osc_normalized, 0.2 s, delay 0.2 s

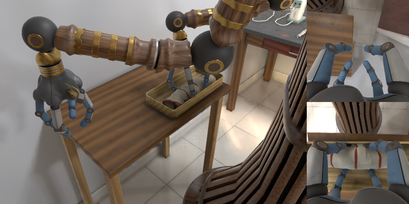R 334 -157 48, -30 13 -94, 89 38 -24, 100, tips 0 -60 179, 59 0 179, -1 59 179, -60 1 179. L 593 317 165, 0 0 -100, -42 91 0, 60, tips 0 40 179, 39 0 179, 0 -40 179, -40 0 179. Base. Camera 124 756 679, 31 -73 -61, -93 -37 -4

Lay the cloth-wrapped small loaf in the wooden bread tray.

[-0.020, 0.012, 0.016, 0.000, 0.000, 0.000, -0.09, 0.000, 0.000, 0.000, -0.006, -0.002, 0.001, 0.000, 0.000, 0.000, 0.000, 0.000, 0.000, 0.000, 0.000, 0.000, 0.000, 0.000, 0.000, 0.38, 0.000, 0.000, 0.000, 0.000, 0.000, 0.000, 0.000, 0.000, 0.000, 0.000, 0.000, 0.000, 0.000, 0.000, 0.000]
